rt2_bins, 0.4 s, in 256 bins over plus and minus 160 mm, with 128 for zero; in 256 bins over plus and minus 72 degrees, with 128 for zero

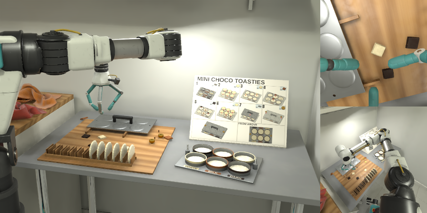R 447 -376 872, 0 1 -100, -27 96 1, 47, tips 0 -30 168, 26 15 169, -27 15 170. Base. Camera -1042 -249 1421, 92 -24 -32, -25 -97 1

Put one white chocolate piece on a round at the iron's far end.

0 126 131 83 128 128 135 188 128 128 127 129 128 127 129 127 123 128 128 128
